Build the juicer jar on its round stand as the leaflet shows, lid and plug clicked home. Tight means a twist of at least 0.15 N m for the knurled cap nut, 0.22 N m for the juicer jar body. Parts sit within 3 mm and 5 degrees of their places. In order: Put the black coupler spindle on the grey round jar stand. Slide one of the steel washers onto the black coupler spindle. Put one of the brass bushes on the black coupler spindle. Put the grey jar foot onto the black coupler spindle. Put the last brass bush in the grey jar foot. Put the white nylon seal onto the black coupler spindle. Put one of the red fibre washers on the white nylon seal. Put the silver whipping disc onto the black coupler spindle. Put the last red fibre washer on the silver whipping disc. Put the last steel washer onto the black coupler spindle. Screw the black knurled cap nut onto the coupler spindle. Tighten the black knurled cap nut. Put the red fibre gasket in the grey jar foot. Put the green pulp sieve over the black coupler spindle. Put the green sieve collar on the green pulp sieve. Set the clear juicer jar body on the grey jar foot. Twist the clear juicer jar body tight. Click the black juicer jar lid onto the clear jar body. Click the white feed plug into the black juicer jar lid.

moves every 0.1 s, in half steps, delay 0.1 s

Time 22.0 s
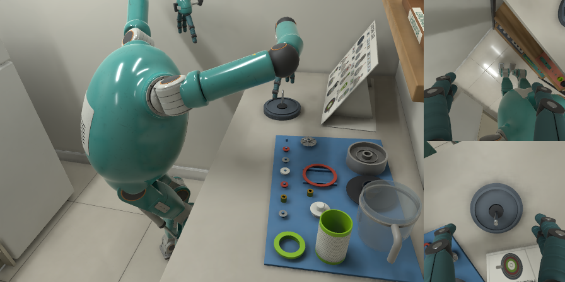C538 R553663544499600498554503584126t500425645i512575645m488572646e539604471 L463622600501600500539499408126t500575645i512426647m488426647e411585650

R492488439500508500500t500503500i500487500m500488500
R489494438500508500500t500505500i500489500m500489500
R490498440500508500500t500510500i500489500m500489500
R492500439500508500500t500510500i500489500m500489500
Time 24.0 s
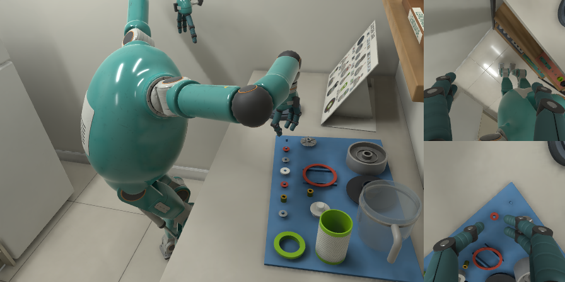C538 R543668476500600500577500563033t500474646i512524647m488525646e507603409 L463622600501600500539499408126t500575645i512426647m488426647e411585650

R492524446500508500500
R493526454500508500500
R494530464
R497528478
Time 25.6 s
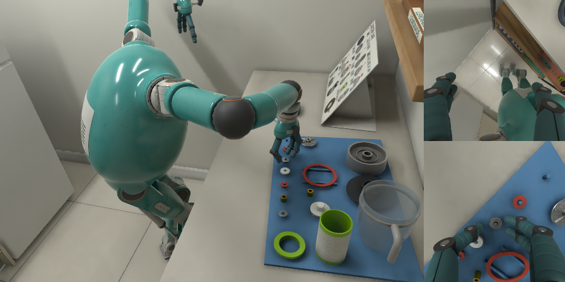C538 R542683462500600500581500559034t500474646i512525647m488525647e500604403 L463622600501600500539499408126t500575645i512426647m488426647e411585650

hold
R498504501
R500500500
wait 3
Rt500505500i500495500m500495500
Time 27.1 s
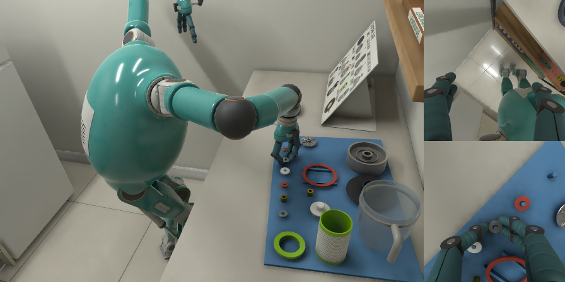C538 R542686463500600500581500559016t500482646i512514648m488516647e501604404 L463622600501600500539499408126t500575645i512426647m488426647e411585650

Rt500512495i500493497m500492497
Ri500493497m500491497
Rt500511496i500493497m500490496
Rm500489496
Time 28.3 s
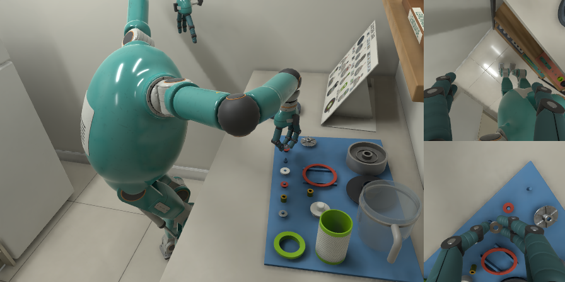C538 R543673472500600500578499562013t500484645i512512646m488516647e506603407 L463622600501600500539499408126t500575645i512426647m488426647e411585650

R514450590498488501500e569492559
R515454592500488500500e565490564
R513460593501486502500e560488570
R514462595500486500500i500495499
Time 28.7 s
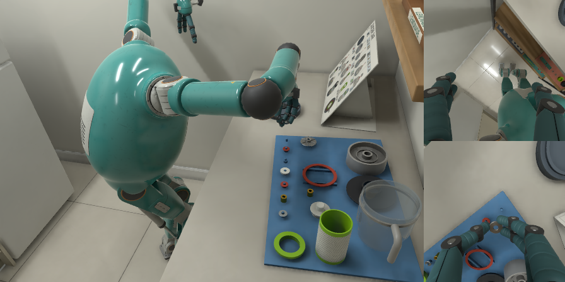C538 R546662492500600500572500570013t500484645i512512646m488516647e520601422 L463622600501600500539499408126t500575645i512426647m488426647e411585650

R512464597502486499500
R514466597502488499500
R514468597500488500500
R514470597500486500500
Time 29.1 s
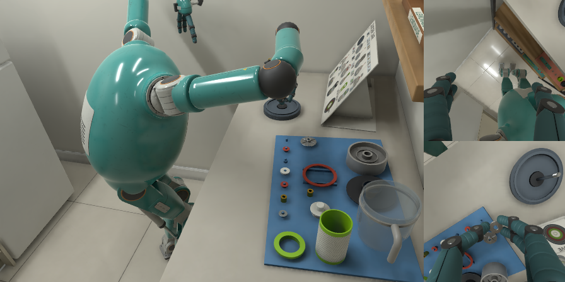C538 R549655513500600500564501577013t500484645i512513647m488516647e531599441 L463622600501600500539499408126t500575645i512426647m488426647e411585650

R514474601502486499500e529490596
R514478601501488497500e521488597
R513486599499488498500e515492598
R512498591500488500500e512502591
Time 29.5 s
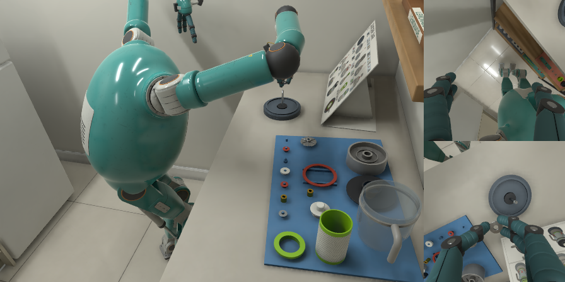C538 R551650535500600499556501583013t500484645i512513647m488516647e536597462 L463622600501600500539499408126t500575645i512426647m488426647e411585650

R510516566502492499500e507510563
R505532534
R501530510
R501514502
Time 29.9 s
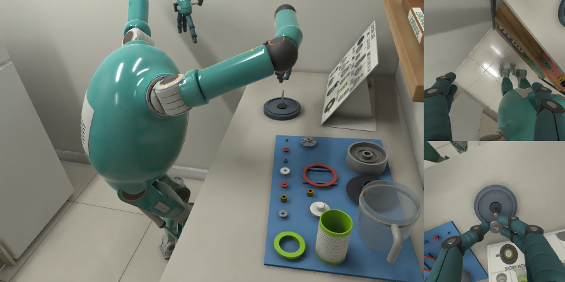C538 R553654545500600500553500585013t500484645i512513647m488516647e537599471 L463622600501600500539499408126t500575645i512426647m488426647e411585650

R500508500
hold
hold
hold
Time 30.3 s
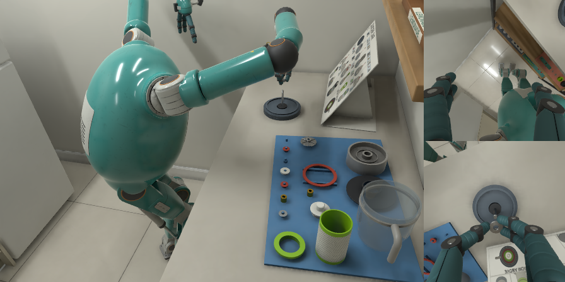C538 R553656545500600500554500584013t500484645i512513647m488516647e538600471 L463622600501600500539499408126t500575645i512426647m488426647e411585650

hold
R500516500
R498532501
R498542501
R498542501
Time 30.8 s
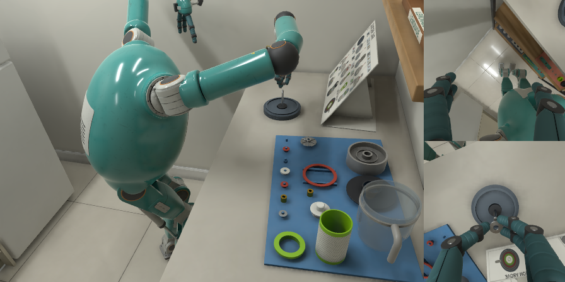C538 R553660545500600500553500585013t500484645i512513647m488516647e538602471 L463622600501600500539499408126t500575645i512426647m488426647e411585650

R499530498
R501514497
R504506499
hold
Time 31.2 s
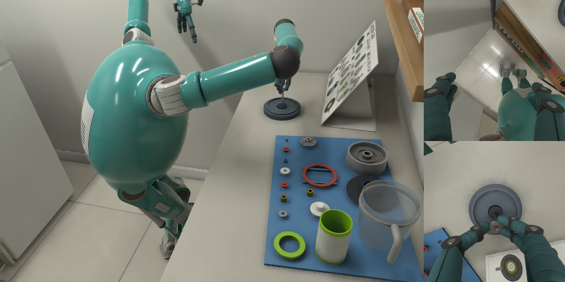C538 R553666545500600500554500584013t500484645i512513647m488516647e539605471 L463622600501600500539499408126t500575645i512426647m488426647e411585650

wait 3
R500502500
hold
hold
Rm500488495
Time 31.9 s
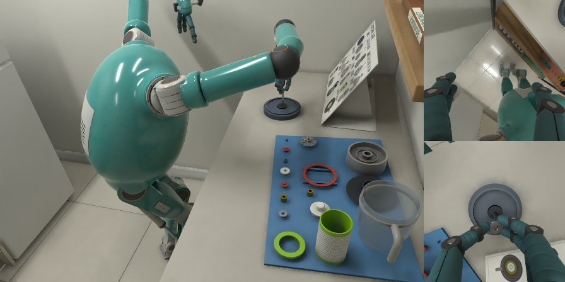C538 R553666545500600500554500584013t500484645i512513647m488516647e539606471 L463622600501600500539499408126t500575645i512426647m488426647e411585650

hold
R500500500
hold
Rt500507498i500496498m500493498
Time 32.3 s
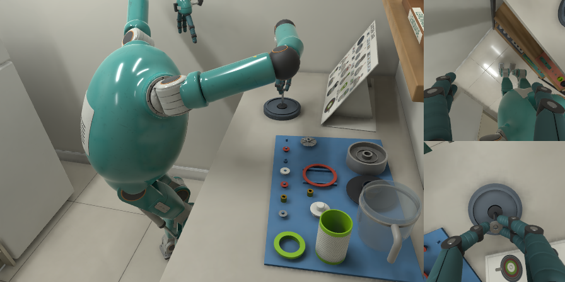C538 R553666545500600500554500584013t500484645i512513647m488515646e539606471 L463622600501600500539499408126t500575645i512426647m488426647e411585650

Ri500495498
hold
Rt500508497m500494498
R502500499
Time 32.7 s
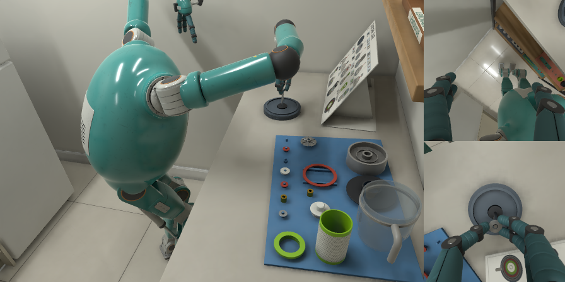C538 R553666545500600500554500584013t500484646i512514647m488514646e539606471 L463622600501600500539499408126t500575645i512426647m488426647e411585650

hold
hold
R502502499
R500508500
R500516500
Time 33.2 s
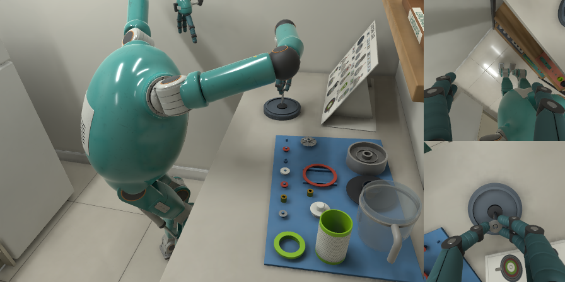C538 R553666545500600500554500584013t500484646i512514647m488514646e539606471 L463622600501600500539499408126t500575645i512426647m488426647e411585650

R500526500
R500536500
R499546498e503514503
R500548500
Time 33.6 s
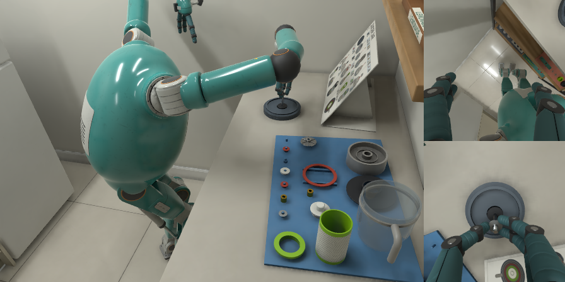C538 R553672545500600500554500584013t500484646i512514647m488514646e540609471 L463622600501600500539499408126t500575645i512426647m488426647e411585650

R500542500
R499530498
R500516500
hold
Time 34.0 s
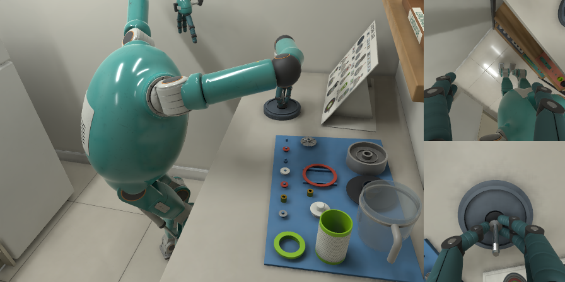C538 R553681545500600500554500584013t500484646i512514647m488514646e540612471 L463622600501600500539499408126t500575645i512426647m488426647e411585650

hold
hold
Rt500504499i500497499m500497499
Rt500500499i500499500m500499500
Rt500499500i500502500m500501500
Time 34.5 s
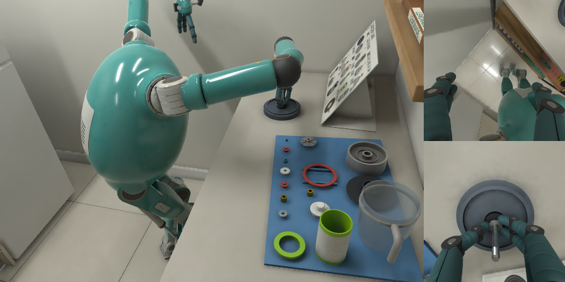C538 R553681545500600500554500584014t500484646i512514647m488515646e540612471 L463622600501600500539499408126t500575645i512426647m488426647e411585650

Rt500498500i500503500m500503500
Rt500497500i500504500m500504500
Rt500493500i500508500m500508500
Rt500495500m500506500
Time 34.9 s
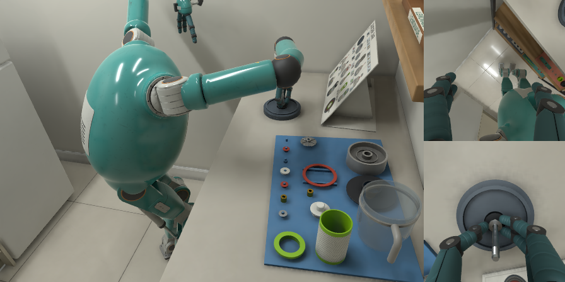C538 R553681545500600500554500584020t500480646i512518647m488518646e540612471 L463622600501600500539499408126t500575645i512426647m488426647e411585650

Rm500503500
Ri500501499
hold
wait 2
R500480500t500503499i500499500m500499500
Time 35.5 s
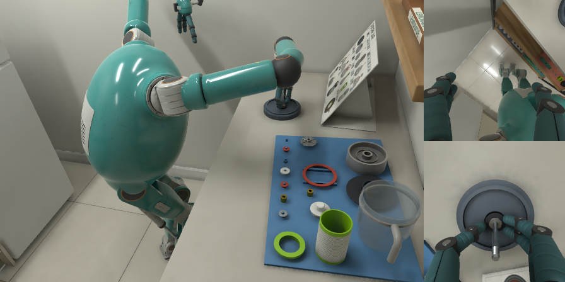C538 R553681545500600500554500584029t500476646i512523646m488523646e540612471 L463622600501600500539499408126t500575645i512426647m488426647e411585650

R500458500t500507498i500496499m500496499
R500430500t500502499i500499500m500499500
R500414494500498500500t500498500
R501426460500488500500t500497501e489458463
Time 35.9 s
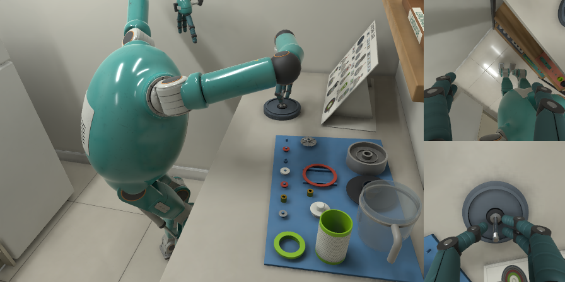C538 R553673545500600500554500584023t500481644i512521646m488521646e540609471 L463622600501600500539499408126t500575645i512426647m488426647e411585650

R500450422498476501500
R499472399498470501500
R499490392501468502500
R501496392501466502500
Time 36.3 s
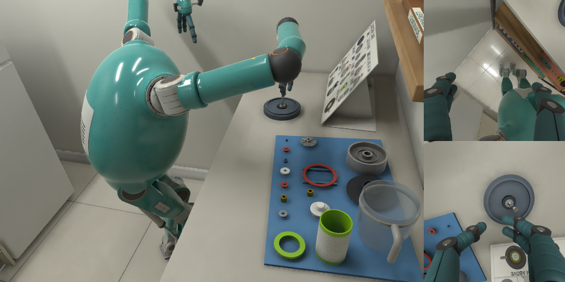C538 R553660530500600500540500592026t500478645i512521646m488521646e537602457 L463622600501600500539499408126t500575645i512426647m488426647e411585650

R501498392498466501500
R498502391498466501500
R500506390501466502500
R501508392501466502500e445498415
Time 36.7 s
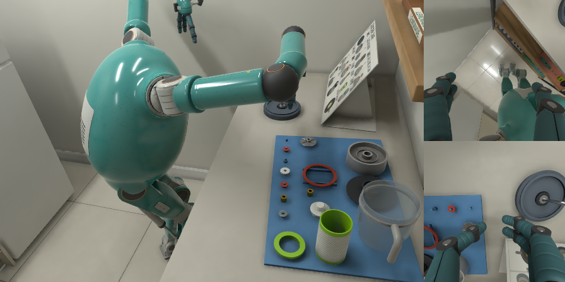C538 R553660506500600500515500599026t500478645i512521646m488521646e529603435 L463622600501600500539499408126t500575645i512426647m488426647e411585650

R500508390498466501500e439492422
R499508392498466501500
R499508392500466500500
R499512392500466500500
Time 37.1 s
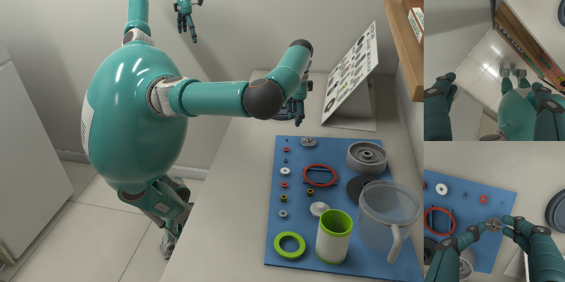C538 R554662479500600500486500599026t500478645i512521646m488521646e512603413 L463622600501600500539499408126t500575645i512426647m488426647e411585650

R501514392498464501500
R499516394498464501500
R499518392500466500500
R501520392500466500500
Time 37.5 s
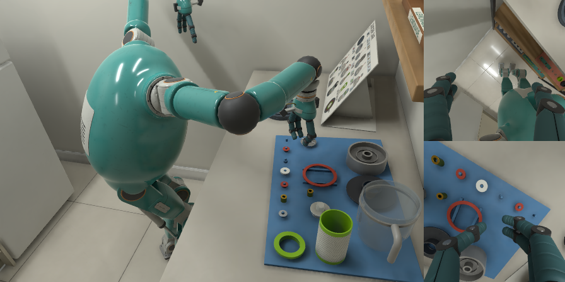C538 R554665458500600500463500593026t500478645i512521646m488521646e501602405 L463622600501600500539499408126t500575645i512426647m488426647e411585650

R501522392500466500500
R500528396500466500500
R499534405498468501500
R499538429498478501500
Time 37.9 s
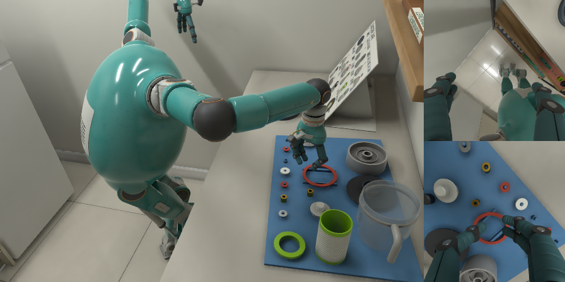C538 R554671432500600501439500579026t500478645i512521646m488521646e487600398 L463622600501600500539499408126t500575645i512426647m488426647e411585650

R500538456
R500528481
R499518496
R501508502
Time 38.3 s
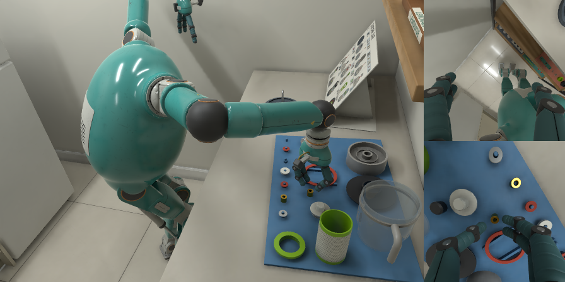C538 R554678423500600500434500575026t500478645i512521646m488521646e486600398 L463622600501600500539499408126t500575645i512426647m488426647e411585650

R501504502
hold
hold
hold
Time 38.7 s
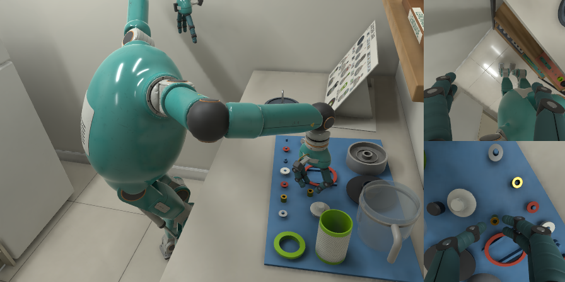C538 R554679424500600500434500575026t500478645i512521646m488521646e486600398 L463622600501600500539499408126t500575645i512426647m488426647e411585650

R499510498
R501522497
R501526497
R499520498
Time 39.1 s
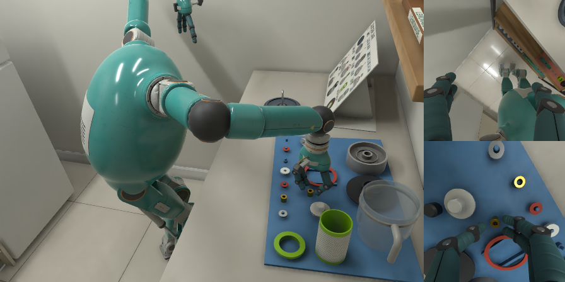C538 R554683423500600500434500575026t500478645i512521646m488521646e487601398 L463622600501600500539499408126t500575645i512426647m488426647e411585650

R500510500
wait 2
R500500500t500504500i500497500m500497500
Rt500505500i500496500m500496500
Rt500505500m500496500
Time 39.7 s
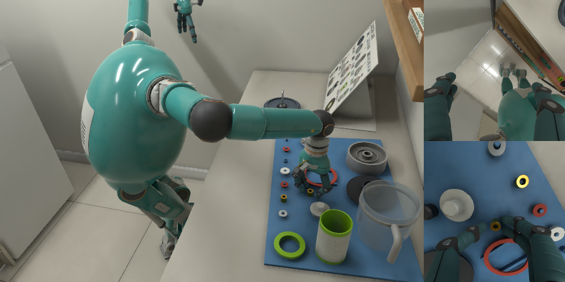C538 R554684423500600500434500575025t500479645i512521646m488521646e488601399 L463622600501600500539499408126t500575645i512426647m488426647e411585650

Rt500505500i500496500m500496500
Rt500505500i500496500m500496500
Rt500505500i500496500m500496500
Rt500505500i500496500m500496500
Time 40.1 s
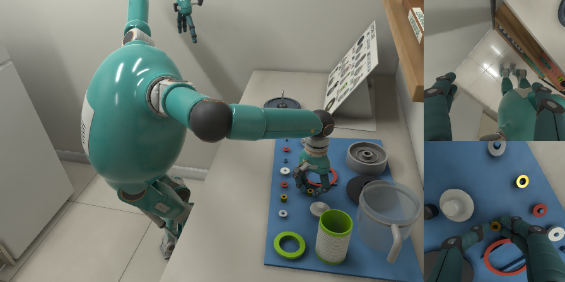C538 R554684423500600500434500575014t500485645i512516646m488516646e488601399 L463622600501600500539499408126t500575645i512426647m488426647e411585650

Rt500501500i500496500m500496500
Rt500501500i500501500m500499500
Rt500505498i500498499m500497499
Rt500510496i500495498m500495498
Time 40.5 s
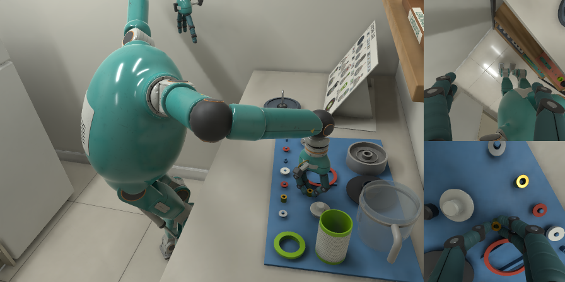C538 R554684423500600500434500575009t500487646i512513647m488513647e488601399 L463622600501600500539499408126t500575645i512426647m488426647e411585650

Rt500512495i500492497m500493497
Rt500510496m500492497
Ri500491497m500491497
hold
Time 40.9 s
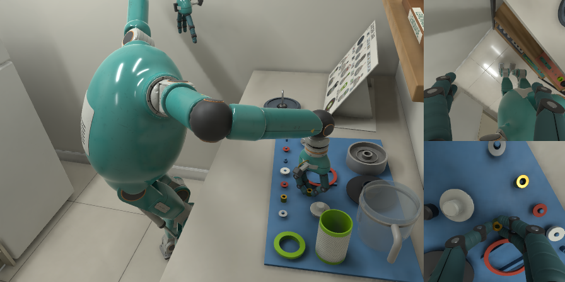C538 R554684423500600500434500575006t500490645i512513646m488513647e488601399 L463622600501600500539499408126t500575645i512426647m488426647e411585650

hold
R500484500i500492497m500492497
R499468504e490504495
R500454530500508500500
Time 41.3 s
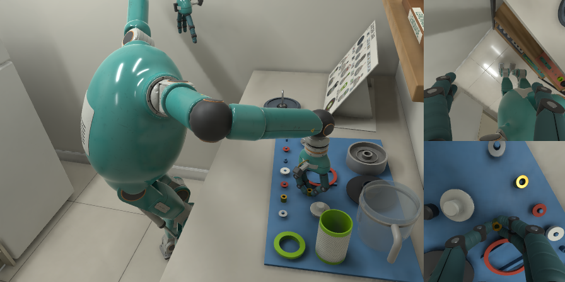C538 R554683423500600500434500575006t500489645i512513646m488513647e487601398 L463622600501600500539499408126t500575645i512426647m488426647e411585650

R501448557500518500500
R502450578500526500500
R502456590500530500500
R500460597500532500500
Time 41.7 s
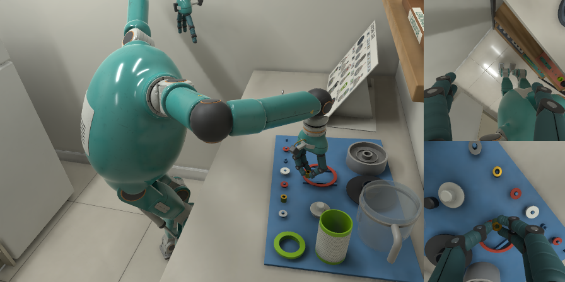C538 R554672434500600500443500582006t500489645i512513646m488513647e489601399 L463622600501600500539499408126t500575645i512426647m488426647e411585650

R500462597500532500500
R500466599500532500500
R501468601501534502500
R500468599501534502500
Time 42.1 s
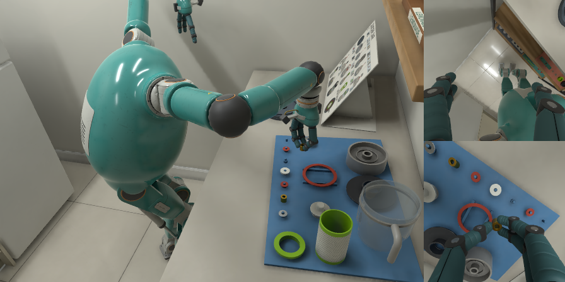C538 R554664456501600500464501593006t500489645i512513646m488513647e499602404 L463622600501600500539499408126t500575645i512426647m488426647e411585650

R500470599500532500500e563498548
R501472601500532500500e565492558
R501472601502532499500
R500476599500532500500
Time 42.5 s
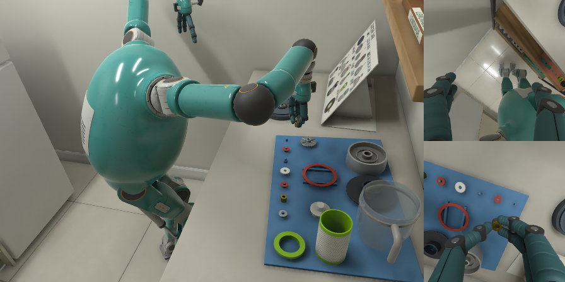C538 R554657478500600500489500599006t500489645i512513646m488513647e514602415 L463622600501600500539499408126t500575645i512426647m488426647e411585650

R501476601500532500500
R500476604502532499500
R500478604502532499500
R499480602500532500500e539484588
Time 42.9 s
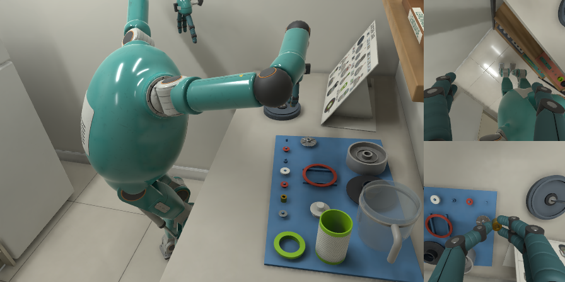C538 R553652500500600500513500599006t500489645i512513646m488513647e526601431 L463622600501600500539499408126t500575645i512426647m488426647e411585650

R499482602499532498500
R502484603499532498500
R501488601502532499500
R499494602502530499500
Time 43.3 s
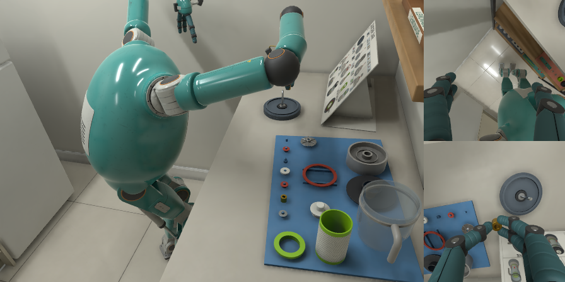C538 R553647526500600500539501592006t500489645i512513646m488513647e535598456 L463622600501600500539499408126t500575645i512426647m488426647e411585650

R499502596499526498500e508494590
R501518570499516498500e504500566
R500530538e504512530
R500530513e503510509
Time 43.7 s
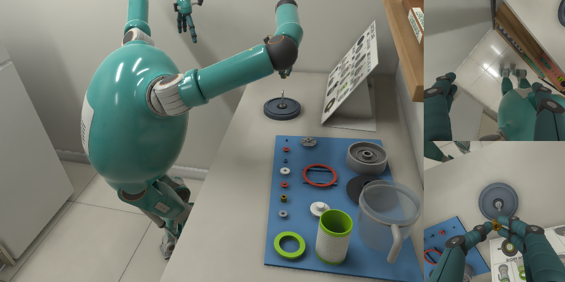C538 R553649544500600499553501585006t500489645i512513646m488513647e537598471 L463622601501600500539499408126t500575645i512426647m488426647e411585650

R501514502e501506497
R500506500e501504497
hold
hold
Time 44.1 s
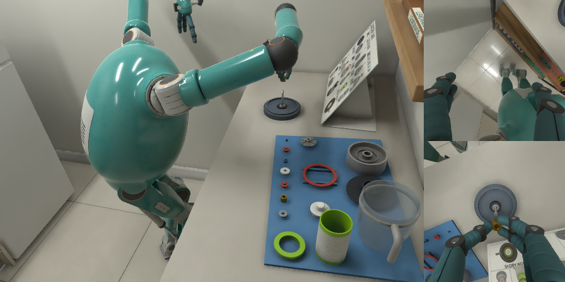C538 R553653544500600500553500585006t500489645i512513646m488513647e537599471 L463622600501600500539499408126t500575645i512426647m488426647e411585650

hold
hold
hold
R498514501
R498530501
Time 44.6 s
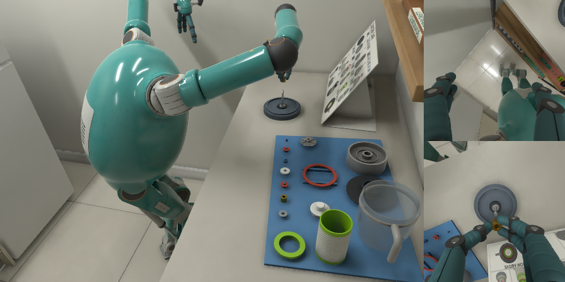C538 R553654545500600500553500585006t500489645i512513646m488513647e537600471 L463622600501600500539499408126t500575645i512426647m488426647e411585650

R498540501
R496538501
R498526501
R501512497
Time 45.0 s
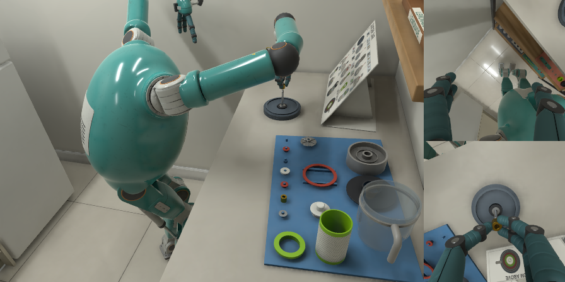C538 R553661545500600500553500585006t500489645i512513646m488513647e538603471 L463622600501600500539499408126t500575645i512426647m488426647e411585650

R501506497
R502506499
R502506499
R500506500
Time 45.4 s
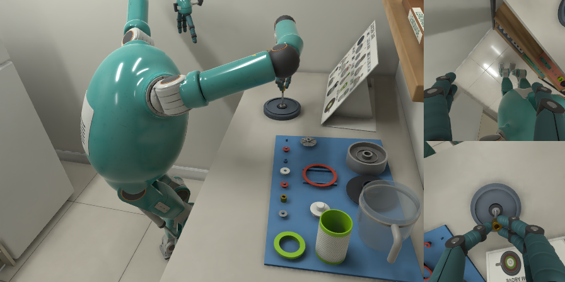C538 R553663544500600500553500585006t500489645i512513646m488513647e539604471 L463622600501600500539499408126t500575645i512426647m488426647e411585650

hold
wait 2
R500502500
R500504500
R500510500
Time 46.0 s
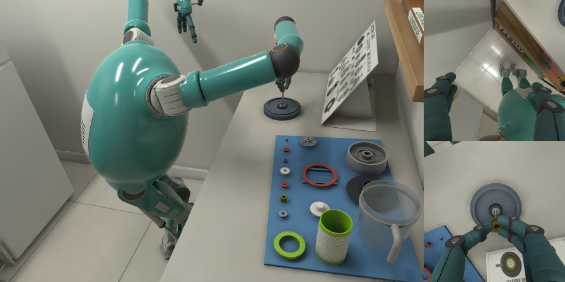C538 R553663544500600500553500585006t500489645i512513646m488513647e539605471 L463622600501600500539499408126t500575645i512426647m488426647e411585650

R500516500
R500526500
R500536500
R500548500e504518499
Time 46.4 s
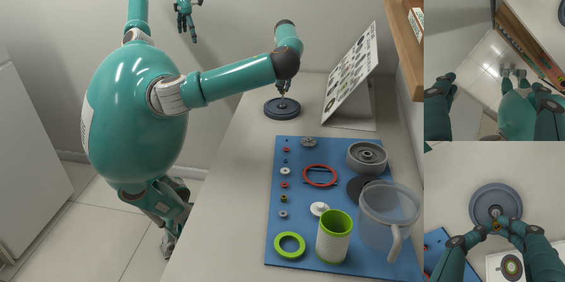C538 R553667544500600500553500585006t500489645i512513646m488513647e539606471 L463622600501600500539499408126t500575645i512426647m488426647e411585650

R500554500e504520499
R500544500e503516503
R499530498
R499516498
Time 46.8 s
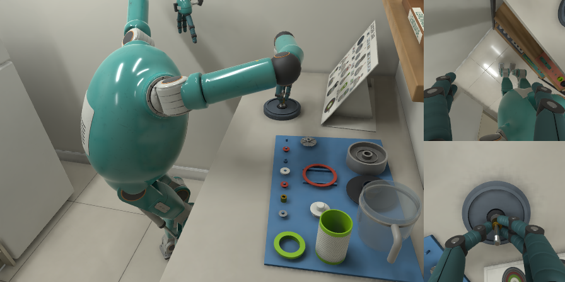C538 R553677544500600500553500585006t500489645i512513646m488513647e540610471 L463622600501600500539499408126t500575645i512426647m488426647e411585650

Rm500491496
hold
hold
Rt500505498i500496498m500496498
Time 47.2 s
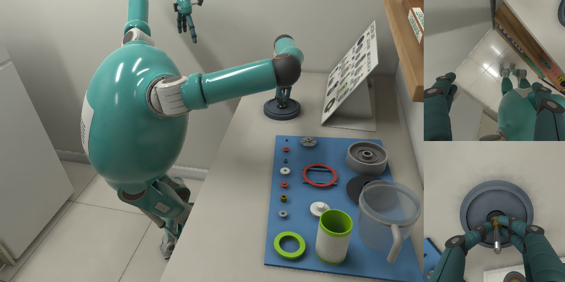C538 R553679544500600500553500585006t500489645i512513646m488512646e540611471 L463622600501600500539499408126t500575645i512426647m488426647e411585650

Rt500501500i500500501m500500501
Rt500499500i500502500m500502500
Rt500497500i500503500m500503500
Rt500496499i500504499m500504499
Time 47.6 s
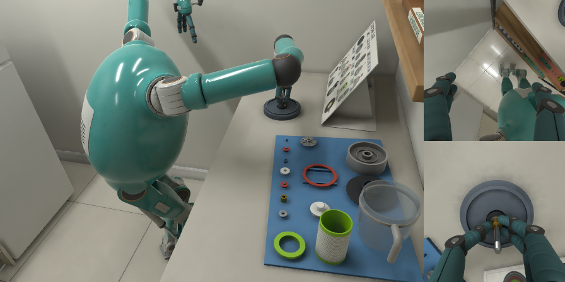C538 R553679544500600500553500585010t500487646i512514647m488514647e540611471 L463622600501600500539499408126t500575645i512426647m488426647e411585650

Rt500492500i500507500m500507500
Rt500493500i500505500m500505500
Ri500502500
hold
